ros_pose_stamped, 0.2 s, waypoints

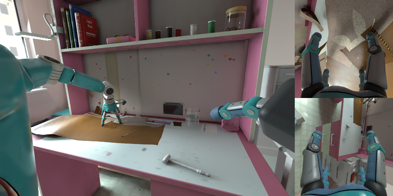R 384 -22 240, 22 72 -66, 91 8 40, 126, tips 0 -73 123, 72 0 123, 0 72 123, -72 0 123. L 347 787 31, 7 35 -93, 59 -77 -25, 126, tips 0 73 123, 73 0 123, 0 -73 123, -73 0 123. Camera 217 -82 345, 40 89 -22, 91 -41 -4
right_pose: {position: {x: 0.3837, y: -0.0222, z: 0.2399}, orientation: {x: -0.554, y: -0.722, z: -0.389, w: 0.145}}
right_gripper: {position: 0.1261}
right_thumb: {thumb_x: 0.0000, thumb_y: -0.0725, thumb_z: 0.1232}
right_index: {index_x: 0.0724, index_y: 0.0000, index_z: 0.1233}
right_middle: {middle_x: 0.0000, middle_y: 0.0724, middle_z: 0.1233}
right_ring: {ring_x: -0.0724, ring_y: 0.0000, ring_z: 0.1233}
left_pose: {position: {x: 0.3470, y: 0.7873, z: 0.0311}, orientation: {x: -0.937, y: -0.297, z: -0.089, w: 0.161}}
left_gripper: {position: 0.1261}
left_thumb: {thumb_x: 0.0000, thumb_y: 0.0732, thumb_z: 0.1229}
left_index: {index_x: 0.0729, index_y: 0.0000, index_z: 0.1227}
left_middle: {middle_x: 0.0000, middle_y: -0.0727, middle_z: 0.1233}
left_ring: {ring_x: -0.0734, ring_y: 0.0000, ring_z: 0.1228}

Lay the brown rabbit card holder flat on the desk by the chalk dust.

right_pose: {position: {x: 0.3845, y: -0.0216, z: 0.2395}, orientation: {x: -0.554, y: -0.722, z: -0.388, w: 0.144}}
left_pose: {position: {x: 0.3466, y: 0.7879, z: 0.0254}, orientation: {x: -0.936, y: -0.297, z: -0.085, w: 0.166}}
left_thumb: {thumb_x: 0.0000, thumb_y: 0.0728, thumb_z: 0.1233}
left_index: {index_x: 0.0736, index_y: 0.0000, index_z: 0.1227}
left_middle: {middle_x: 0.0000, middle_y: -0.0729, middle_z: 0.1231}
